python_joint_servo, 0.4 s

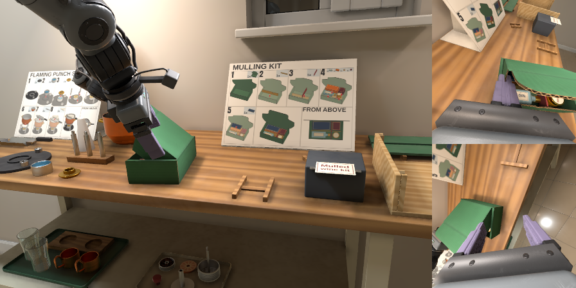R joints 27 61 -72 105 -24 -16 -69, 395 -211 157, 32 45 -83, -2 -88 -48, 80. L joints 45 34 -125 89 44 -36 -112, 427 109 109, 75 -33 -57, -40 -92 0, 2. Torso joints 788. Base. Camera 371 -870 336, 22 93 -30, 97 -25 -6
right.servo_j([0.479, 1.060, -1.263, 1.836, -0.424, -0.288, -1.212])
right.gripper.move(0.080)
left.servo_j([0.779, 0.589, -2.183, 1.554, 0.768, -0.626, -1.950])
left.gripper.move(0.002)
torso.move(0.788)
base.move(0.000, 0.000, 0.000)

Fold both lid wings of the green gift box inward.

right.servo_j([0.568, 0.881, -1.250, 1.537, -0.342, 0.108, -1.502])
left.servo_j([0.781, 0.590, -2.182, 1.555, 0.759, -0.623, -1.944])
left.gripper.move(0.004)
